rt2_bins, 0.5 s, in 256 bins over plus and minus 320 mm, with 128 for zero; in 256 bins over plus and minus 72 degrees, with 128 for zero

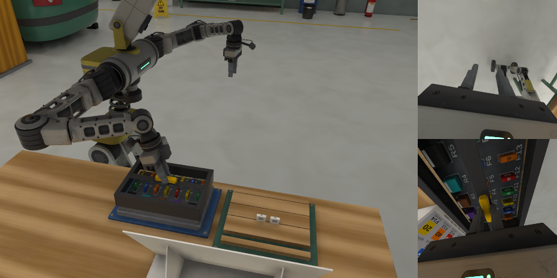R 347 -381 109, 29 2 -96, -6 100 0, 16. L 398 329 200, 0 0 -100, -11 -99 0, 41. Base. Camera 698 -1126 790, -23 81 -55, 96 28 1

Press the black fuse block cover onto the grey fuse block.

0 128 128 123 127 128 127 254 128 128 128 128 128 128 160 128 128 128
